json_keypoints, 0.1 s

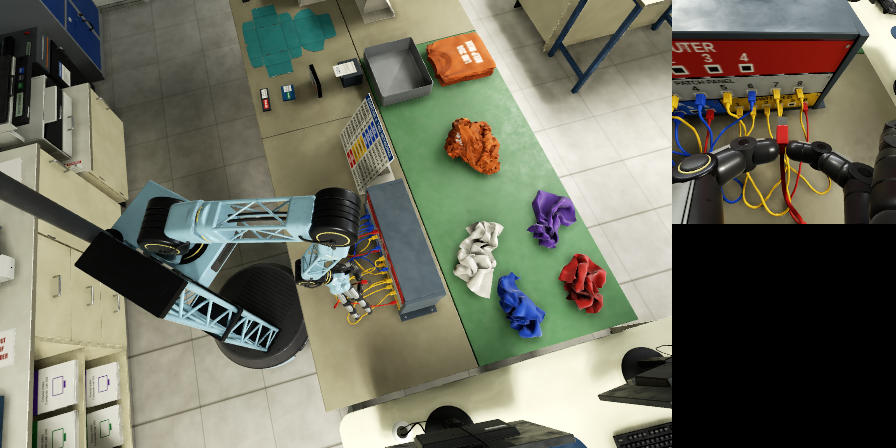R 274 -504 191, 35 -59 -73, -83 -56 6, 6, tips 0 -17 158, 30 119 162, 0 12 160, -30 127 155. Camera -26 -639 1659, 30 22 -93, 48 -88 -5
{"arm": {"points": [232.9, -432.9, 277.7, 285.4, -496.8, 189.7, 263.5, -511.4, 191.3], "thumb": [0.0, -17.4, 158.2], "index": [30.3, 118.6, 162.3], "middle": [0.0, 12.2, 160.2], "ring": [-30.3, 126.8, 155.0]}}

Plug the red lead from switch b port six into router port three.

{"arm": {"points": [271.4, -420.6, 279.3, 327.0, -482.0, 191.9, 311.4, -494.4, 192.9], "thumb": [0.0, -9.4, 153.2], "index": [30.3, 123.9, 157.1], "middle": [0.0, 0.2, 153.1], "ring": [-30.3, 126.7, 155.0]}}
